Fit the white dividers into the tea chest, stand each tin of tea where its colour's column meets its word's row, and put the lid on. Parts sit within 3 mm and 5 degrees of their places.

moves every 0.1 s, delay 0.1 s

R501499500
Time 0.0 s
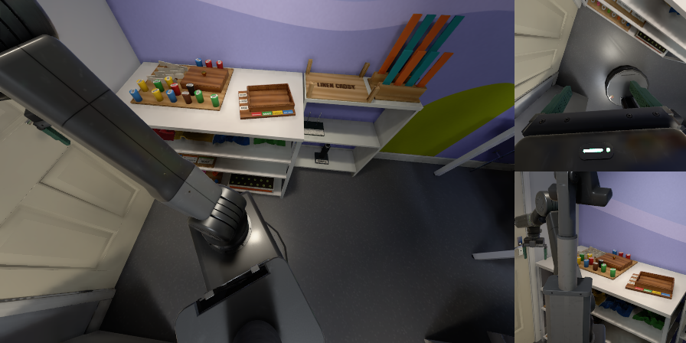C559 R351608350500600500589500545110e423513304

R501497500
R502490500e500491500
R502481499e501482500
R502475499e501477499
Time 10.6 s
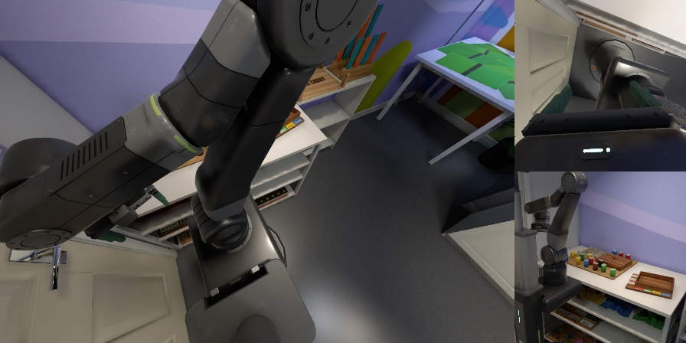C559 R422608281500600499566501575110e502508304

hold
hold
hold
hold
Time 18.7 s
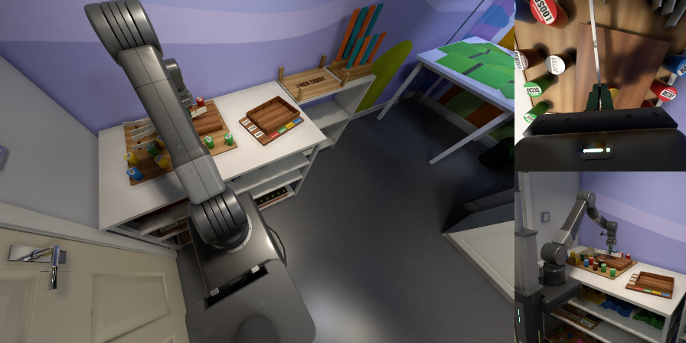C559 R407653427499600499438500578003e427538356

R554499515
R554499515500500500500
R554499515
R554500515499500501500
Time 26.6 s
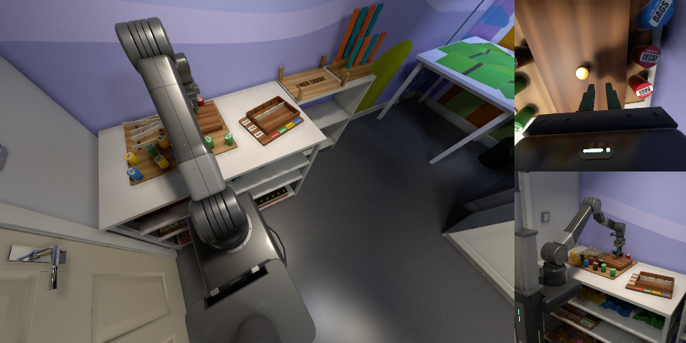C559 R406656446498600506462494592020e427549366

R445499492500504500500
R445500492501504501500
R445499493501504501500
R446499493501504501500
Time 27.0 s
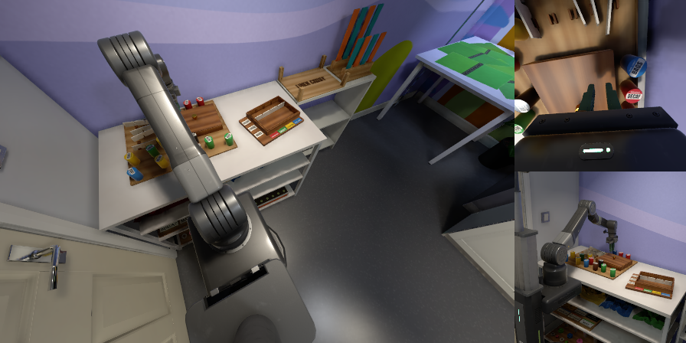C559 R382656442499600506467494594020e415555363

R446499493501504501500
R446500492501504501500
R446502492501504501500
R448505493501504501500
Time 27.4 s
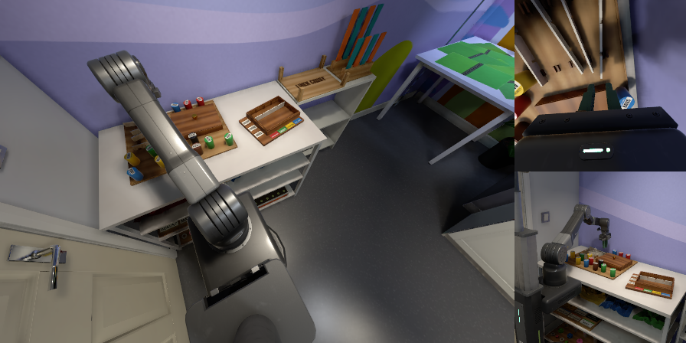C559 R359656439499600507473493596020e403565360

R457512495501504501500
R468518496501503501500
R483517497
R494512499500501500500
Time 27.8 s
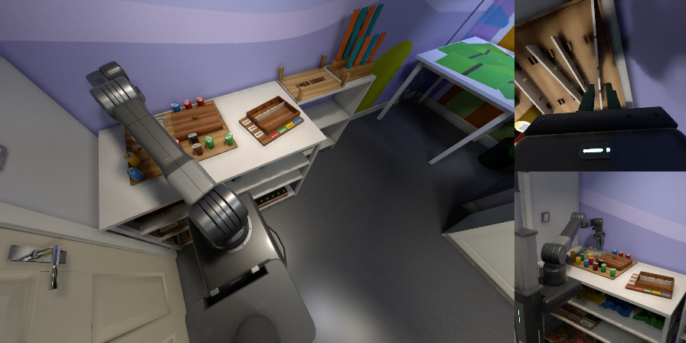C559 R340661437498600509479491597020e393581359

R500506500
R501502499
hold
hold
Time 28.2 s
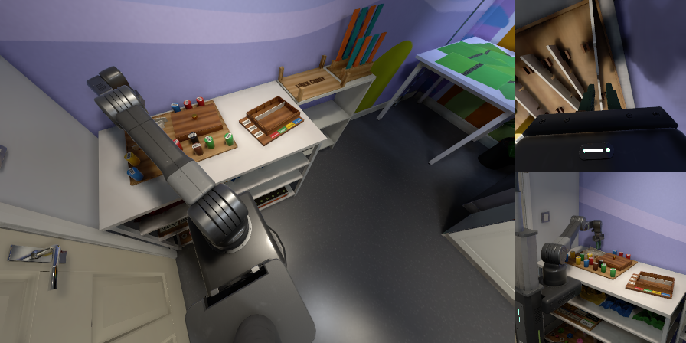C559 R338665437499600509480491598020e392585359

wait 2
R502499500
R503499500
R503499500
hold
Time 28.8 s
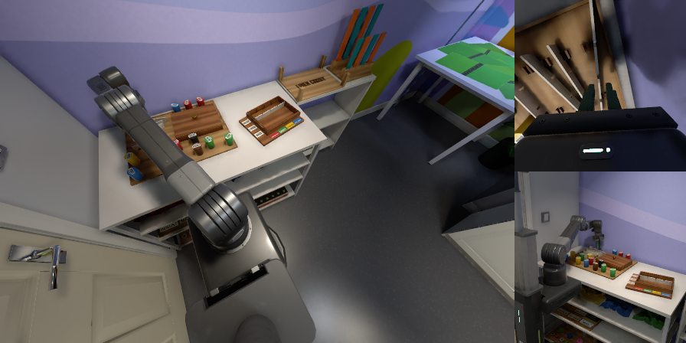C559 R338665437499600509480491598020e392585359

hold
R502509499499500500500
R502518499
R502521499499500500500
